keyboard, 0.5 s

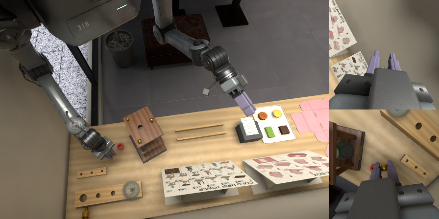R -271 982 200, 21 96 -16, -59 0 -81, 19. L 284 558 261, 54 28 -79, -52 -63 -58, 26. Base. Camera 1164, 0 90 43, 100 0 0

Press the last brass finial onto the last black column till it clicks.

R> d1 r77 w42 i4 q14 j10 x10
